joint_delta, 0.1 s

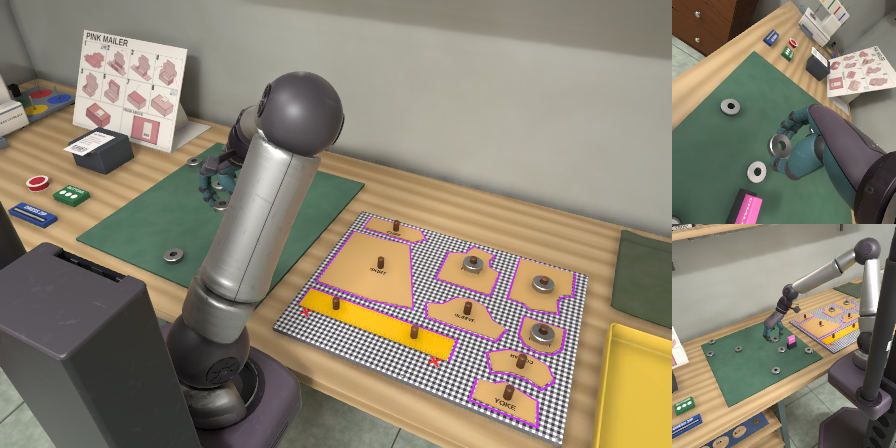R joints 30 29 65 108 7 38 -63, 419 256 114, 0 0 -100, 9 100 0, 34, tips 15 22 124, 24 71 125, 7 71 125, -10 41 57, -22 41 52. Torso joints 563. Base. Camera -260 -371 746, 70 36 -61, 45 -89 -1

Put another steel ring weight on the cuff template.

R598538504444485598413486t501521495i499490498m500490497r500501500l500500499 B500500500
